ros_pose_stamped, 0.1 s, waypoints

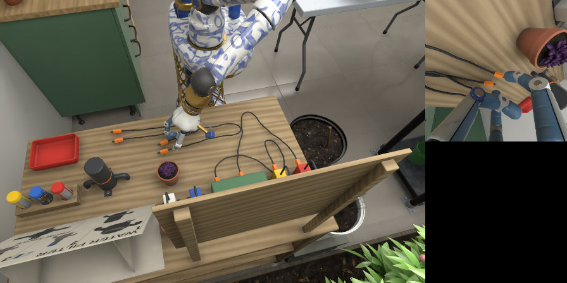R 477 -209 68, 9 -43 -90, 19 -88 44, 36, tips 0 28 102, 22 12 147, -22 12 147. Base. Camera 955 -206 818, -51 13 -85, 25 97 0
pose: {position: {x: 0.4774, y: -0.2090, z: 0.0680}, orientation: {x: 0.969, y: 0.103, z: 0.024, w: 0.224}}
gripper: {position: 0.0360}
thumb: {thumb_x: 0.0000, thumb_y: 0.0283, thumb_z: 0.1022}
index: {index_x: 0.0216, index_y: 0.0120, index_z: 0.1470}
middle: {middle_x: -0.0218, middle_y: 0.0123, middle_z: 0.1467}
base: {forward: 0.0000, left: 0.0000, turn_left: 0.000}

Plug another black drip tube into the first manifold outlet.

pose: {position: {x: 0.4651, y: -0.2348, z: 0.0470}, orientation: {x: 0.970, y: 0.046, z: 0.012, w: 0.237}}
gripper: {position: 0.0351}
thumb: {thumb_x: 0.0000, thumb_y: 0.0283, thumb_z: 0.1016}
index: {index_x: 0.0220, index_y: 0.0117, index_z: 0.1461}
middle: {middle_x: -0.0216, middle_y: 0.0124, middle_z: 0.1461}
